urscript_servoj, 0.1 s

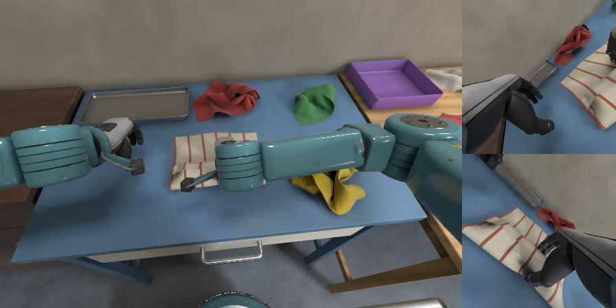R joints 76 20 -90 118 25 -97 94, 462 -22 801, 4 0 -100, 100 -1 4, 48, tips 15 18 124, 21 81 125, 4 81 125. L joints 86 54 -90 135 30 -82 85, 487 180 863, 14 0 -99, -99 1 -14, 52, tips 15 -14 124, 21 -80 125, 4 -80 125. Torso joints 219. Base. Head -6 54. Camera 178 -7 1262, 58 -6 -81, -10 -99 0
servoj([1.3284, 0.3487, -1.5716, 2.0516, 0.4403, -1.6912, 1.6337]) # right
rq_move(127) # right
set_thumb([0.015, 0.018, 0.124]) # right
set_index([0.021, 0.081, 0.125]) # right
set_middle([0.004, 0.081, 0.125]) # right
servoj([1.4981, 0.9376, -1.5630, 2.3536, 0.5190, -1.4327, 1.4830]) # left
rq_move(118) # left
set_thumb([0.015, -0.014, 0.124]) # left
set_index([0.021, -0.080, 0.125]) # left
set_middle([0.004, -0.080, 0.125]) # left
set_torso([0.219])
set_base([0.000, 0.000, 0.0000])
set_head([-0.1005, 0.9485])

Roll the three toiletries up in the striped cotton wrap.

rq_move(167) # right
set_thumb([0.016, 0.029, 0.122]) # right
set_index([0.021, 0.074, 0.125]) # right
set_middle([0.004, 0.078, 0.124]) # right
rq_move(119) # left
set_base([0.000, 0.000, 0.0001])
